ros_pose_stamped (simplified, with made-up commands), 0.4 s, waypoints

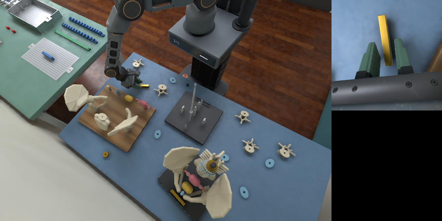R 426 -142 32, -35 46 -82, 79 61 0, 27. Base. Camera 696 382 868, -26 -31 -91, -65 76 -7
pose: {position: {x: 0.4258, y: -0.1424, z: 0.0322}, orientation: {x: -0.420, y: -0.856, z: -0.133, w: 0.270}}
gripper: {position: 0.0274}
base: {forward: 0.0000, left: 0.0000, turn_left: 0.000}

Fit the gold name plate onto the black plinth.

gripper: {position: 0.0000}
